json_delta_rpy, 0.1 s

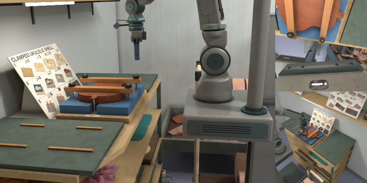R 402 -133 1098, 0 0 -100, 26 -97 0, 37. Base. Camera 104 1244 1346, 21 -94 -28, -98 -20 -4

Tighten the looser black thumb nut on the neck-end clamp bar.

{"arm": {"position": {"x": -3.4, "y": 1.2, "z": 11.0}}}
